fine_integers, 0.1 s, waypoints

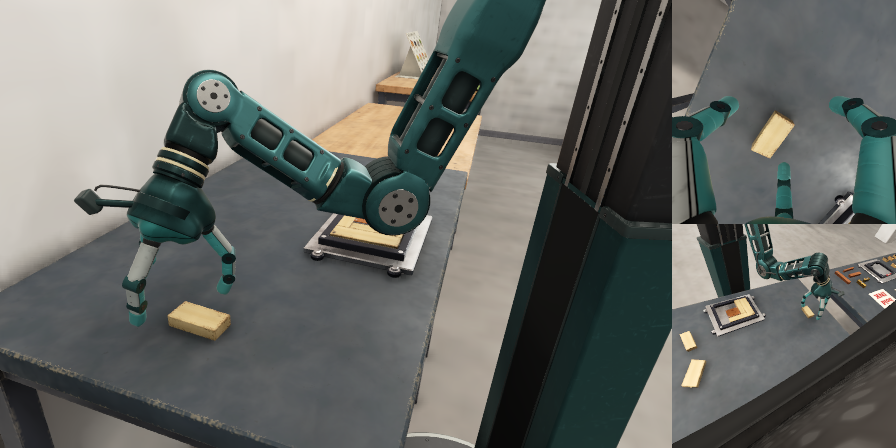R 491 88 64, 15 -9 -98, -28 -96 5, 117, tips 0 -67 153, 58 33 153, -58 34 153. Camera 283 598 411, -1 -90 -44, -100 -1 5
49057,8764,6420,30285,-4239,2552,11710,0,-6676,15260,5778,3336,15281,-5808,3353,15283

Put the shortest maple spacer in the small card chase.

46626,11555,5420,30901,-5751,-60,11725,0,-6686,15299,5809,3334,15278,-5846,3356,15278
